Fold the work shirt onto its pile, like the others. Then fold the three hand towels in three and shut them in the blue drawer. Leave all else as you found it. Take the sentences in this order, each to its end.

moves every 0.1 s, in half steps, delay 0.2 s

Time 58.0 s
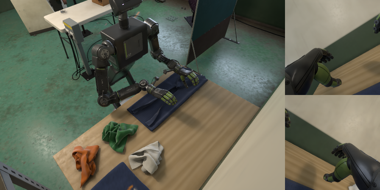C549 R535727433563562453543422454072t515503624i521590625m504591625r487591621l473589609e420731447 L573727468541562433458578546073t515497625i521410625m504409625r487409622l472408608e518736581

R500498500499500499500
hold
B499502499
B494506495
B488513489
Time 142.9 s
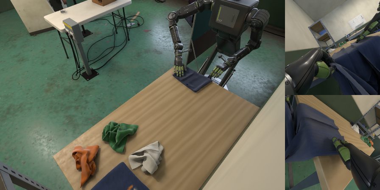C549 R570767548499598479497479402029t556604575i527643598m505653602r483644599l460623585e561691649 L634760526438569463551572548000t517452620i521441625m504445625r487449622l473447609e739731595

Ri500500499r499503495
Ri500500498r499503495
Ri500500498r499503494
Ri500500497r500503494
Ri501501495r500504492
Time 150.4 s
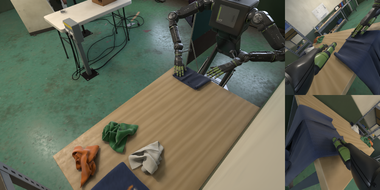C549 R570767548499598479498479402030t556604575i527645595m504653603r482645597l460623585e561691649 L630737500471595493593530523030t562399576i527359600m504351606r483363605l462384592e743699510

Rm500493506 Lt500500499
Rm500492508 Lt499499500
R503508506i500499500r501499502
Rm500493509 L500498503499500499500
Ri500498501m500492509r501498502 L490500507499498499500
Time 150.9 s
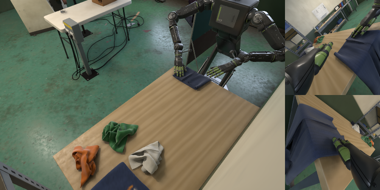C549 R570767548499598480498480402031t556604575i527645595m504654599r482646596l460623585e561691649 L630737500471595493593530523030t556396574i526356597m504347602r482356598l460377585e743699510

Ri500497503m500491511 L475504515500494497500
R500510506 L457516525503486494500
L443526534503482491500
Rm500492509 L442534536503480491500
Ri500499502r500499501 L449536531503478491500
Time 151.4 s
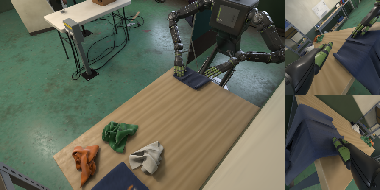C549 R570767548499598480498480402030t556604575i527643596m504654601r483645597l460623585e561691649 L625739503474596493592527528030t556396574i526356597m504347602r482356598l460377585e736706511

Rm499492509 L463542525503480491500
R503510506r499499501 L475546518501482493500
L486556512500486494500
L492562509500492497500
Ri499499501 L497558506500496500500
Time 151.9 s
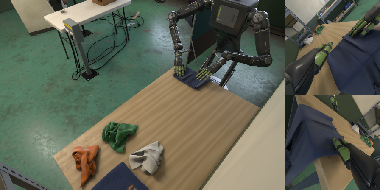C549 R570767548499598479498479402030t556604575i527643597m505654601r483645597l460623585e561691649 L613750510484598491587519545030t556396574i526356597m504347602r482356598l460377585e719721520

Rm499491509 L500544503
R503508506 L501524501499498501500
hold
hold
hold
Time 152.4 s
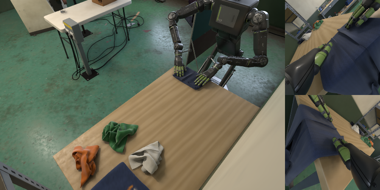C549 R570767548499598479498479402029t556604575i526643597m504653602r482645598l460623585e561691649 L612764512485598491585518550030t556396574i526356597m504347602r482356598l460377585e717726525

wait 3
L501498499
Ri500500501r500500501
hold
hold
Ri501500499m500491509
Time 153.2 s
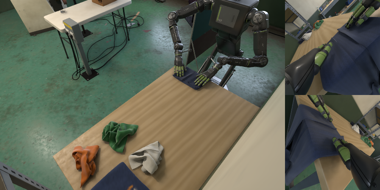C549 R570767548499598480498480402030t556604575i526644597m504654602r482645597l460623585e561691649 L612764511485598490585518550030t556396574i526356597m504347602r482356598l460377585e718726525

Ri501501498
Rr500500499 L501502501
Ri500501498r500500499 L501506501
L501508501
Ri500501497r500499499 L500506500
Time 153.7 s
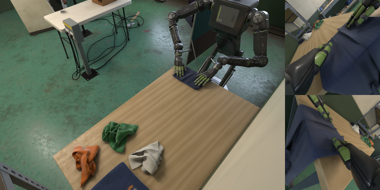C549 R570767548499598480498480402029t556604575i527643598m504653602r482644599l460623585e561691649 L612764511485598490585518550030t556396574i526356597m504347602r482356598l460377585e718726526

Ri501502496r500500499 L500506500
Ri501502495r500500498 L500506503
Ri501504493 L501506501
Ri500504493r500502494 L501506501
Ri499500500m500492509r500503494 L501506501
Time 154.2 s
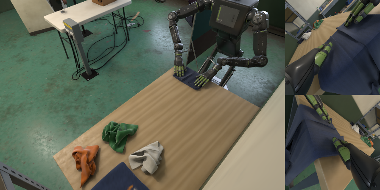C549 R570767548499598480498480402030t556604575i527644596m504653602r482644599l460623585e561691649 L612766511485598490585518550030t556396574i526356597m504346602r482355598l460377585e718726526

Ri499498504r500502497 L501506501
R502508504i500498504r500502500
Ri500498503r500501500 L500504500m500502502r501500500
Rr500499503
Rm499491509r500497504 Li501501501
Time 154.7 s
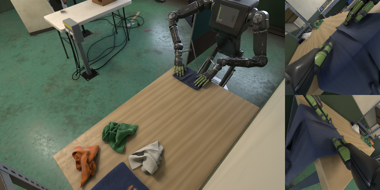C549 R570767548499598480498480402030t556604575i527645595m505654602r482647593l460623585e561691649 L612767511484598490585519550031t556396574i526356596m504345600r482355597l460377585e718727527

R502510504 Lm500503503
Rm499491509
L501504501m500503504
R503506506507502498500 Lr500501501
R507494507508508500500 L501506501
R513480507510514498500m499491509 Lm500504504
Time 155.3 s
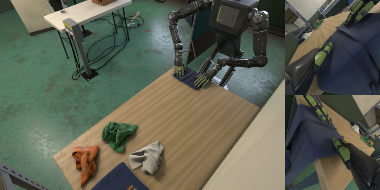C549 R570767548499598480498480402030t556604575i527643597m505654602r482645597l460623585e561691649 L612767511484598490585519550030t556396574i527356597m504346600r483355597l460377585e718727527

R517470505510522498500
R521470504507530498500m499495504 L504506501m500504505
R523480499503532500500m500499500 Lm500504505
R524492495501532501500m500506495 Lm500505506
R525498491501532501500m501507493 Lr500501502
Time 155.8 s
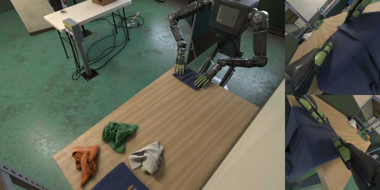C549 R573762549498599485482484403025t556604575i527643597m504645610r482645597l460623585e562694651 L612768511483598489585520549030t556396574i527356596m504345600r482355597l460377585e718727527

R525498488500532500500m501506494 L501508501m500506506
R524500487500532500500m500501498
R519506488500530500500m500499500 Lm500506506
R515520492501522501500m500503496 Li500502501
R510524495501514501500e515518481 Lm500506507
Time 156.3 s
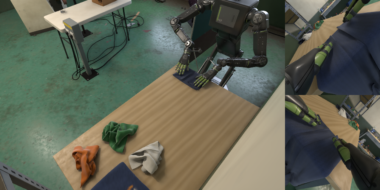C549 R579761547494599486454485413028t556604575i527643597m504650606r482645597l460623585e568704647 L612768511483598489584520549030t556396574i527356596m504346600r482355597l460377585e718727528

Rm500505493 Lm500506507
R501506501500502500500m500500499 Li500501502
Rm500500499 Li500502503m500507508
Rm500501498 Li500501502
Rm499501497
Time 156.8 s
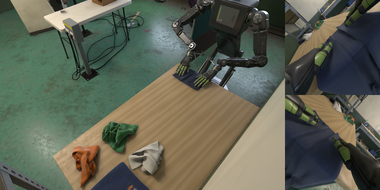C549 R581765545491599487444484419029t556604575i527643597m505651605r482645597l460623585e571709643 L612768511483598489584521549030t556396574i527357596m504346601r482355597l460377585e718727528

Rm499501496 Lr500502501
Rm499501495 Lm500507508
Rm499504492
R501502501m500503494 Lm500508508
R500504500m500503497
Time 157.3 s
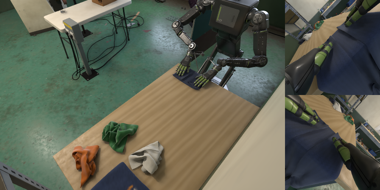C549 R581765545491599487444484419029t556604575i527643597m504653602r482645597l460623585e571709643 L612768511482598489584521549030t556396574i527357597m504346601r482356597l460377585e718727528

R500506500m500502500 Lm500508507
R501506501m500498505 Li500500501r500500501
R501506501m500497506
R501506501
R501506501m500496505 Li500500499
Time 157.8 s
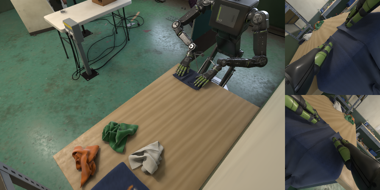C549 R581766545491599487444484419032t556604575i527644596m504657597r482645597l460623585e572709643 L612768511482598489584521549030t556396574i527357597m504346601r482356597l460377585e718727528

R501506501 Lm500508508
Rm501495505r500499502 Li500499498m500508509
R501506501 Li500499498
R501508501i500499502m501494506 Li500499498
Rm501494507 Li500499498
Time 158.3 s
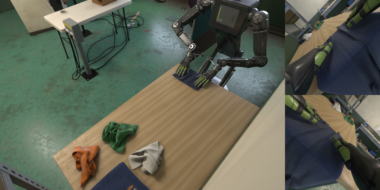C549 R581767545490599486444483419031t556604575i527644596m504656599r482646596l460623585e572710643 L612768511482598489585521549029t556396574i527357598m504347601r482355598l460377585e718727528

Ri500498502m501493508 Li500499497
Li500499497
Rm501493508r500498502 Li500499497
Rm501492509 Li500498495
Li501497494
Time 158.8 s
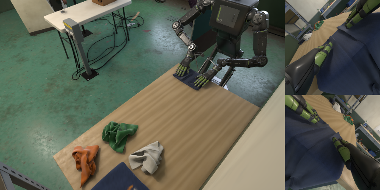C549 R581767545490598485444482419031t556604575i527644596m504655599r482646597l460623585e572710643 L612768511482598489584521549029t556396574i526357598m504347602r482355598l460377585e718727528

Rm501492509 Li501496492
Rm501492509 Li501500500
Rm501491510r501498501 Li500501502r501500500
R497510500 L498508496i499503506
R486510489 L487508485
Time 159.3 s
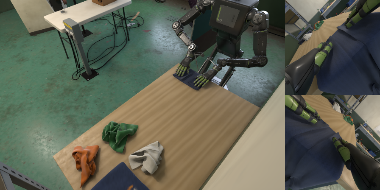C549 R581767545490598485444482419030t556604575i527643597m504655600r482645597l460623585e572710643 L612768511482598489584521549031t556396574i527353591m504346602r482355598l460377585e718727528

R474510475m501490510 L474510472
R467510468r500499502 L468510467i500501501
R462510467m499491509 L466510466r499500500
R464510469r499500501 L466510466
R462510470i500501499 L468510464m499507507
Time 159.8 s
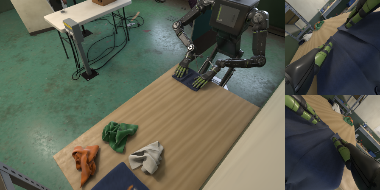C549 R577766540489598485444481419029t556604575i527643598m506653602r483643598l460623585e572709640 L607767507482598489585521549030t556396574i526356597m505347603r483355598l460377585e714727526

R464510471m498492508r499501500 L468510464
R465510470 L468510467
R465510470m497493508r499500499 L468510467m498506507
R465510470r500501499 L469510466
R464510471r500500499 L468510467m498506507
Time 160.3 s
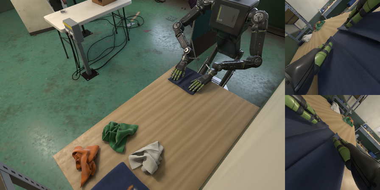C549 R568766532489598485444481419029t556604575i527643597m506653602r482645598l460623585e572707633 L598767498482598489585521549029t556396574i527356597m505347603r482355597l460377585e704725523

R464510471 L468510467
R464508471 L468508467m498507507
R465508470 L469508466
R467510471 L469510466
R467510471 L471510467
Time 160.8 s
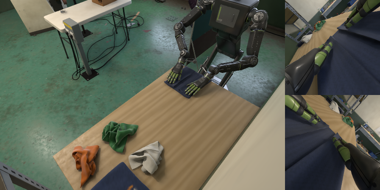C549 R559766523489598485445482419030t556604575i527644597m504654602r482645597l460623585e574705625 L589768490482598489585521549030t556396574i527356597m505346602r482355597l460377585e694721521

R467510471m498491509 L469508468
R467510471 L469508468m498507507
R464510471 L468510467
R465510473 L469510466
R468508473 L471510467
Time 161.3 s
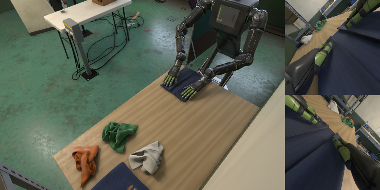C549 R550766515489598485445481419030t556604575i527644597m504653602r482645597l460623585e577702615 L580767481482598489585521549030t556396574i527356597m504347602r482355597l460377585e682716520

R472510477m499491508 L475510474
R484510491 L488508486
hold
Rm500492509
R502508510
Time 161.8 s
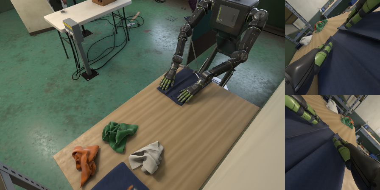C549 R543766507489598484445481419029t556604575i527644597m503653602r482645597l460623585e584698603 L573767474482598489585521549030t556396574i527356597m504347602r482355597l460377585e670709520

hold
L504510501
hold
hold
R503508508507500493500 Lm499506507
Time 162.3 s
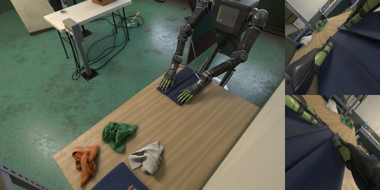C549 R542766507489598484445481419030t556604575i527644597m504654602r482645597l460623585e584698603 L573767474482598489585521549030t556396574i527356597m504347602r482355597l460377585e670709520

hold
hold
R502508507507502496500
hold
Rm500491509 Li500501501m499507507
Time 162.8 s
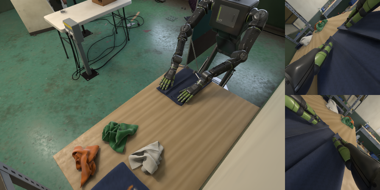C549 R542766507490598484445482419030t556604575i527644597m504654601r482645597l460623585e584698603 L573768474482598489585521549030t556396574i527356596m504346602r482355597l460377585e670709520

hold
hold
Rm500491509 Li501501501m499507507 B501500500
Lr501501501 B507500500
R503508508m500491509 Lm499507507 B517500500
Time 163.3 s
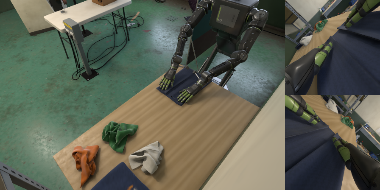C549 R542766507490598485444481419030t556604575i527644597m504653602r482645597l460623585e584698602 L573768474482598489585521549030t556396574i527357597m504346602r482355597l460377585e670709520

R500510506 B527500500
Rm499493507 Lr500500499 B536500500
Rm499494507 Li499499499m499505505 B543500500
Rm498494506 B547500500
Lm499505506 B549500500
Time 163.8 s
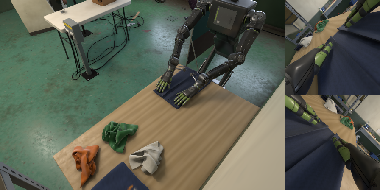C549 R533765499490598485444482419029t556604575i527644597m505652603r482645597l460623585e576698595 L564767465482598489585521549029t556396574i527357597m504348603r483356598l460377585e662708513

Rm498493508 B549500500
B546500500
Li500501501r499500501 B541500500
Rm498492508 B534500500
Rm498493508 B525500500
